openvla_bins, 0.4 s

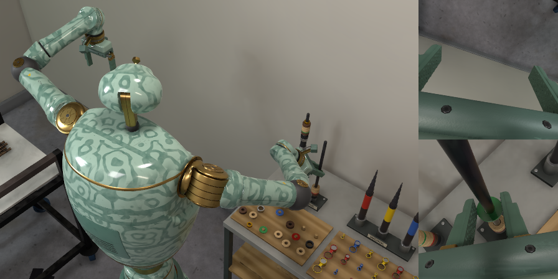R 419 118 1825, 75 35 56, 22 67 -71, 30. L -411 -276 1821, 1 72 69, -84 -37 40, 110. Base. Camera 1536, -1 -72 -69

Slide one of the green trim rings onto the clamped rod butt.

129 167 165 128 128 128 48 128 128 128 128 128 128 255 128 128 128
